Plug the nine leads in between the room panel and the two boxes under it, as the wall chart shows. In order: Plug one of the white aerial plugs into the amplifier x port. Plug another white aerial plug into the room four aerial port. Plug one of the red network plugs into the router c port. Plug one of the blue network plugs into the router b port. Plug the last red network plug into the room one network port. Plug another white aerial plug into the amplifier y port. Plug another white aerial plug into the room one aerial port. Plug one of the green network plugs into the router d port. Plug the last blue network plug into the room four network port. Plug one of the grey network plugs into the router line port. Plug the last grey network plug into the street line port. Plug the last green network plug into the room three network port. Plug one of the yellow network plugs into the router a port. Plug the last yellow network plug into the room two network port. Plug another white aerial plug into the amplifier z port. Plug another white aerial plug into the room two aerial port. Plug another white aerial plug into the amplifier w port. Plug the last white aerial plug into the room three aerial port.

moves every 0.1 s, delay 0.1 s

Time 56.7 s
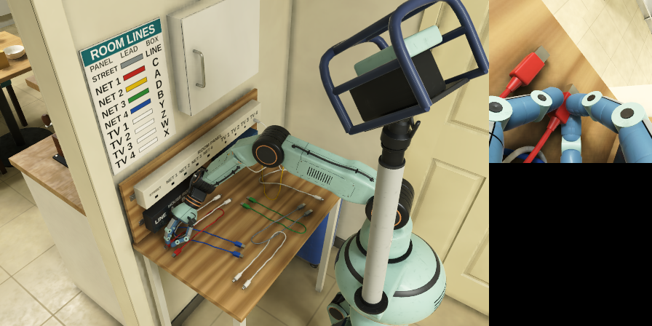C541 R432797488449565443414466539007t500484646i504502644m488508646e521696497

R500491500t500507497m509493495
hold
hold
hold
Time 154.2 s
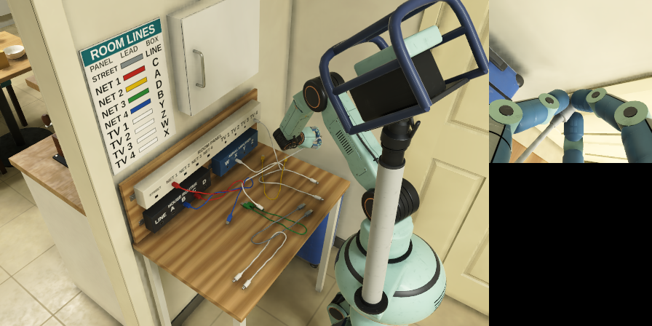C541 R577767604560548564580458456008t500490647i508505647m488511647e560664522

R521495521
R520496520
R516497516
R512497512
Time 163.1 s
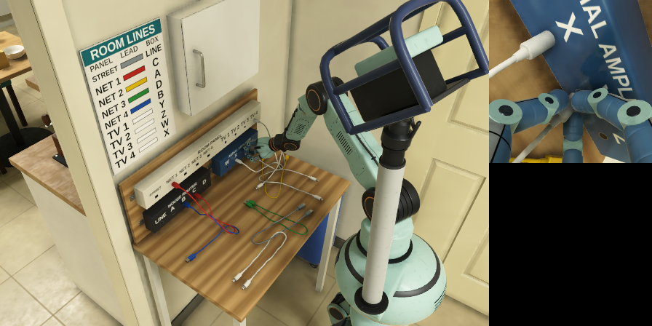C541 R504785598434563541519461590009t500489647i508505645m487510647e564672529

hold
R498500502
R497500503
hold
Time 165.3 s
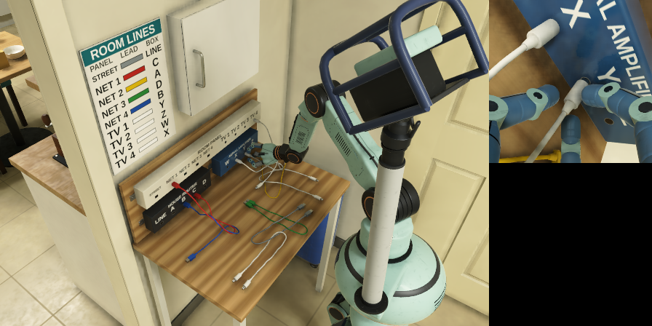C541 R507787597430550551531456585022t500481647i516510647m484510647e563675531

Rt500505500i495497500m505497500
R501500499t500505500i495497500m505497500
Rt500505500i499499499m505497499
R500499500t500505500m505497499
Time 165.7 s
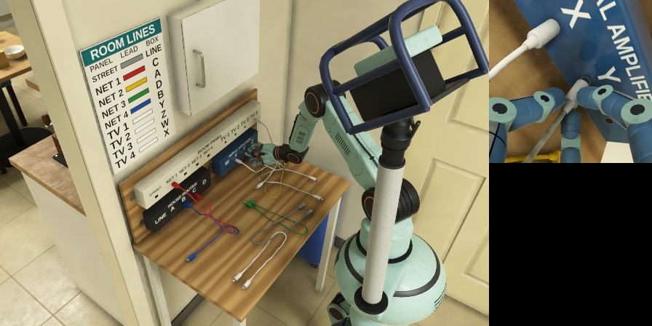C541 R507787596430550551531456585011t500487647i513507648m489507647e563675531

R499498501t500501500m505497500
R497497501t500506496i489494495m508495495
R496498502t500512493i483490491m515491490
R495498503t500517490i478488487m521489485
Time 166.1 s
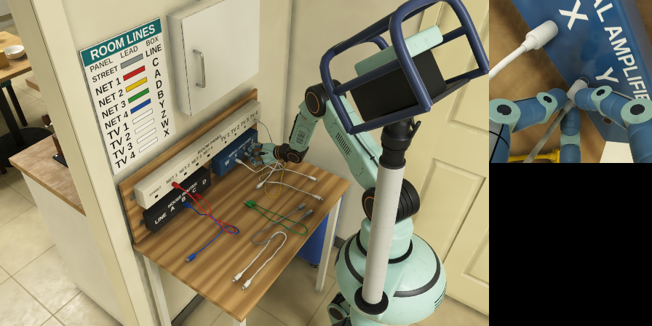C541 R507786596431550551531457585006t500488646i510505646m491505647e563675531

R494499504t500518489i478487484m523488483
R492500505t500519489i477487483m524487482
R492501506
R492500506t500516491i480488486m521489485
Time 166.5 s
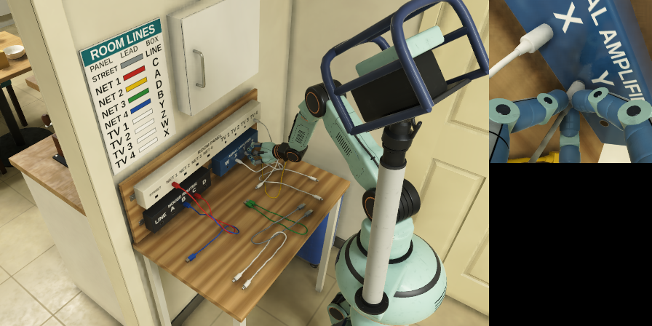C541 R506785597431550551531456585005t500489646i509505646m491504646e563675531

R492500505i481489487m520489486
R493498504t500517491i480488486m521489485
R494498504t500514493i483490489m519491488
R496499503t500510495i488493493m514494492
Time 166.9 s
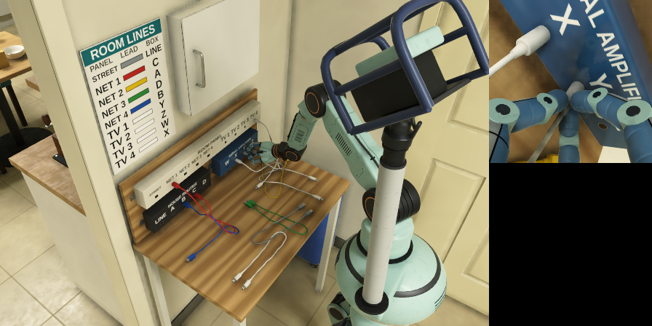C541 R506785598431551551531457585005t500489646i508505645m490504646e563675531

R497500501t500506498i494497497m508497496
R499501500
R501501499
Rt500506497
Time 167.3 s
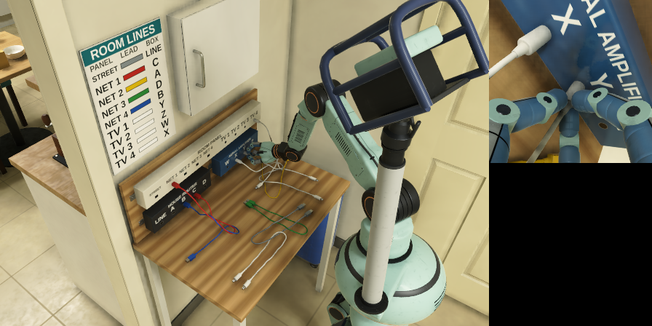C541 R506785597430550551531456585006t500488647i509505646m490505646e563675531

Rt500507496i492495495m509496495
Rt500508496i491494495m510495494
Rt500509496i490494494m511494494
Rm512494494
Rt500504497i494496496m507497496
Rt500496499i503501499m498502498
Rt500491500i509505500m492505500
Rt500490501i510505501m491506501
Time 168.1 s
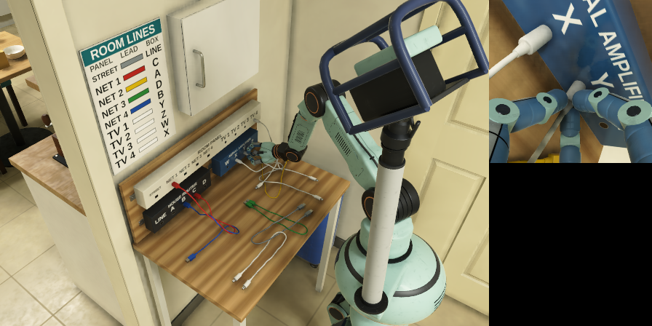C541 R506786597430550551531456585007t500488646i509506646m490505646e563675531

Rm492505501
R500499500t500497500
R502498499i501501500m499501500
R504496497
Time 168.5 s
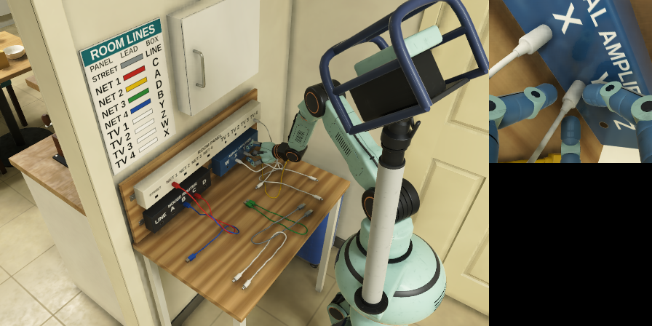C541 R506785597430550551531456585027t500478647i519510647m481511646e563674531

R507493495
R509491493
R511489491
R512488491
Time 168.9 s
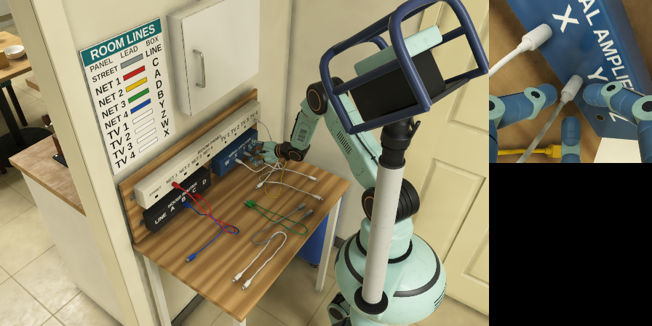C541 R509782594431550551531456585027t500478646i518511646m482511647e565670529

R511490492
R509492494
R505495496
hold
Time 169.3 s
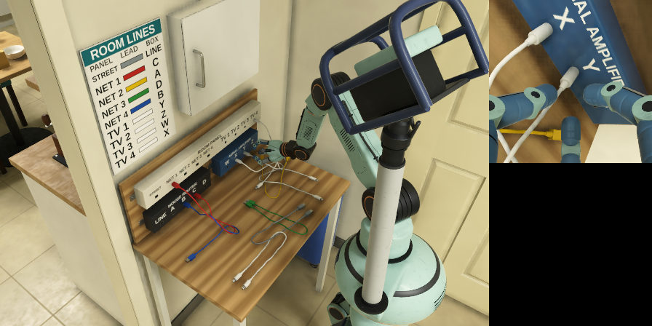C541 R514778592430550551531456585027t500478646i518511646m482511647e567666528

R500500500
hold
R501499500t500504500i496498500m504497500
R505494497
R511488493t500504500i496498500m504497500
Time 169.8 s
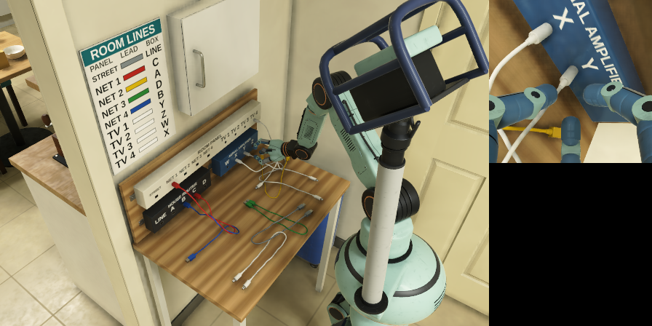C541 R514777591430550551531456585024t500480646i517510647m483510647e568664527

R518482490500496500500t500504500i496497500m505497500
R524477487500492499500t500504500i496497500
R529473486499488499500t500504500
R531471485498485499500t500506498i492496496m508495496
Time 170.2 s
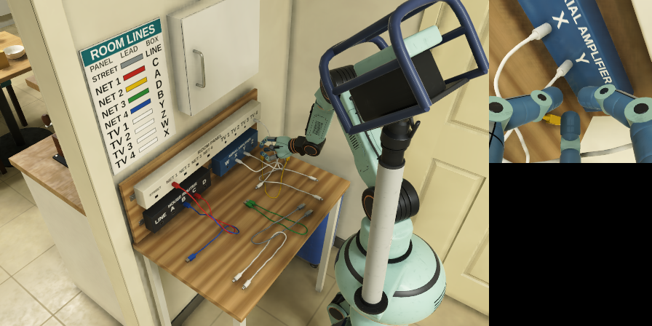C541 R523769586427551546524456587013t500485646i513507647m488507647e577655523

R532472485498483499500t500502500i499500500m501499500
R531474487499482499500t500505498i493496496m508496496
R531477489499481498500t500498501i503501501m498501501
R531481491498481498500t500499501i502501501m498502501
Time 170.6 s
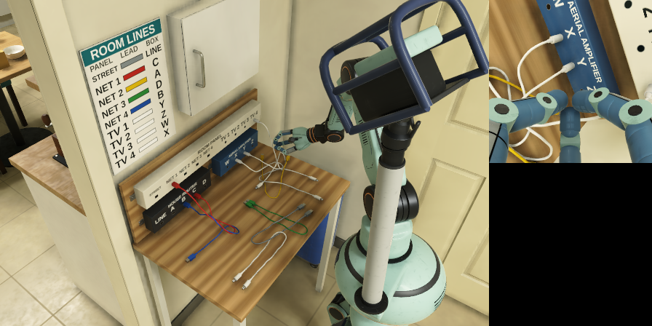C541 R535758580420552529505457590005t500489646i509505645m492505645e587649520

R532486495498481498500i503502502
R531492501499482498500
R521505511499482498500
R507517520499481498500
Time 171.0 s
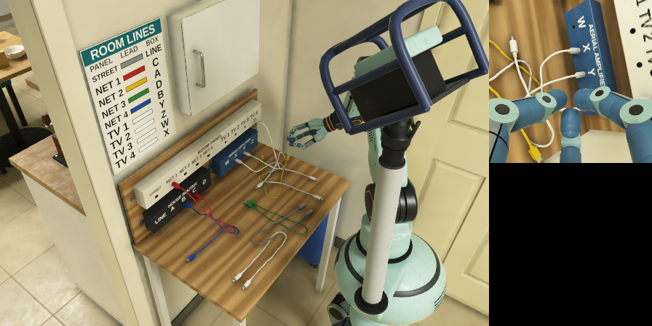C541 R548752577417555506479459589008t500488647i510506646m490506646e596648521

R496524524499481498500
R488526523499482498500
R483528517499483498500
R480529509500484499500
